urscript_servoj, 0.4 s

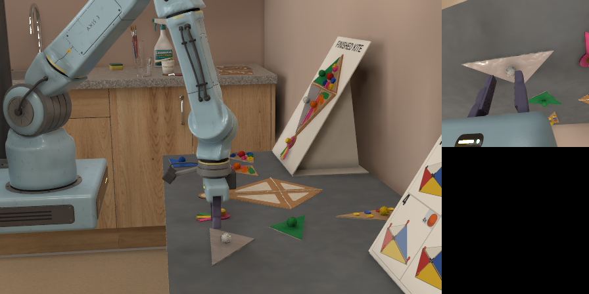R joints 26 40 0 125 -6 17 -28, 431 -178 818, 0 -1 -100, 1 100 -1, 34. Torso joints 514. Camera 329 -1314 1234, 10 97 -23, 99 -11 -1
servoj([0.4496, 0.6939, 0.0051, 2.1828, -0.1080, 0.3005, -0.4833])
rq_move(135)
set_torso([0.514])

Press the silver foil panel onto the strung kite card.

servoj([0.4437, 0.7095, 0.0028, 2.1704, -0.1062, 0.2956, -0.4781])
